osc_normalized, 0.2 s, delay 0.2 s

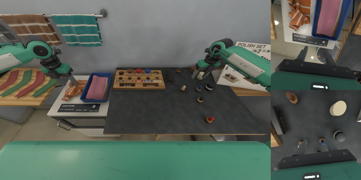R 595 -442 953, 0 0 -100, 1 -100 0, 64. L 477 381 1009, 0 0 -100, 0 -100 0, 58. Base. Head 0 52. Camera 130 0 1393, 61 0 -79, 0 -100 0

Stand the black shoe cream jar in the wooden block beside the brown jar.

[-0.050, -0.181, -0.035, 0.000, 0.000, 0.000, -0.16, 0.000, 0.000, 0.000, 0.000, 0.000, 0.000, -0.05, 0.000, 0.000, 0.000, 0.000, 0.000]
